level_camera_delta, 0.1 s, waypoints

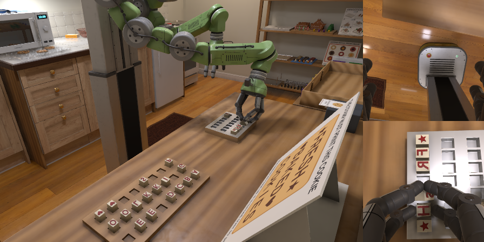R 237 441 874, -28 88 -37, -80 0 60, 0, tips 18 -6 147, 18 8 147, -18 17 147, -18 -18 146. L 158 359 1227, 0 100 0, -46 0 -89, 126, tips 18 74 147, 18 -74 147, -18 -74 147, -18 74 147. Base. Camera 486, -1 46 89, 100 2 0

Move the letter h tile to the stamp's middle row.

R500500500500500500500t500504498i500495497m500494498r500506498 L500500500500500500500 B500500500
